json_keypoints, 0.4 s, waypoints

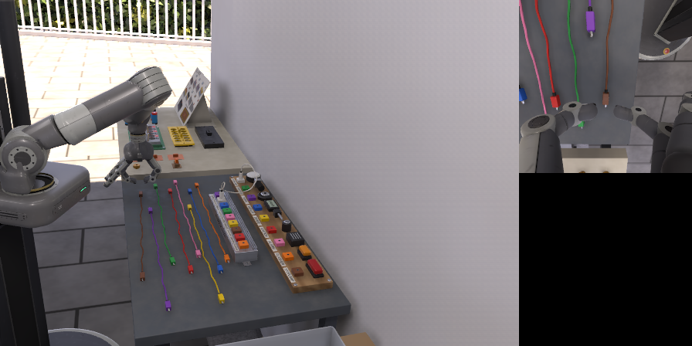R 171 491 64, 1 0 -100, -91 -41 -1, 24, tips 0 -25 158, 30 124 157, 0 23 160, -30 124 157. Base. Camera 910 -1108 863, -15 91 -39, 98 19 6
{"arm": {"points": [170.0, 490.9, 183.6, 191.1, 500.2, 63.8, 150.7, 482.1, 63.5], "thumb": [0.0, -24.8, 158.0], "index": [30.3, 124.4, 157.3], "middle": [0.0, 22.8, 159.8], "ring": [-30.3, 124.3, 157.4]}, "base": [0.0, 0.0, 0.000]}

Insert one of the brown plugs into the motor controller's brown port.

{"arm": {"points": [170.1, 489.0, 120.9, 189.8, 497.8, 0.9, 149.7, 480.1, 1.0], "thumb": [0.0, -25.1, 157.8], "index": [30.3, 123.8, 157.5], "middle": [0.0, 22.9, 159.7], "ring": [-30.3, 123.7, 157.7]}}
